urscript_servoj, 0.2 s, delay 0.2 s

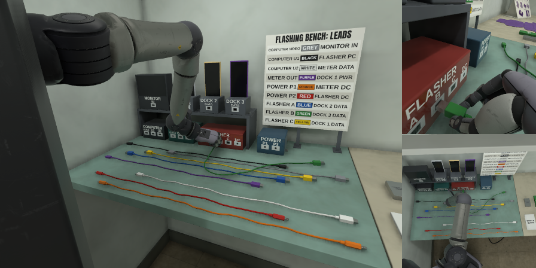R joints 113 63 6 92 51 68 26, 345 -577 32, 40 -54 -74, -77 -64 5, 4, tips 13 27 104, 13 50 106, 6 38 53, -8 36 46. Torso joints 811. Base. Camera -380 -160 362, 85 -41 -33, -45 -89 -5
servoj([1.9655, 1.1038, 0.0971, 1.6032, 0.8912, 1.1864, 0.4550])
rq_move(242)
set_thumb([0.013, 0.027, 0.104])
set_index([0.013, 0.050, 0.106])
set_middle([0.006, 0.038, 0.053])
set_ring([-0.008, 0.036, 0.046])
set_torso([0.811])
set_base([0.000, 0.000, 0.0000])

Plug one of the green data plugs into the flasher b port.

servoj([1.9445, 1.0940, 0.1120, 1.5699, 0.9053, 1.1690, 0.4381])
rq_move(255)
set_thumb([0.014, 0.037, 0.101])
set_index([0.014, 0.040, 0.102])
set_ring([-0.008, 0.036, 0.047])
